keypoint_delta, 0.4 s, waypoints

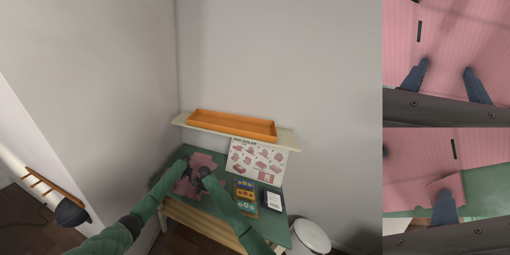R 50 869 581, -15 99 5, 93 15 -33, 0. L -45 894 710, 0 100 0, 94 0 -34, 60. Base. Camera 909, 0 50 86, 100 0 0

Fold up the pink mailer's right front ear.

R493519503497498502497499502 L500512498504501499496501503 B500500500
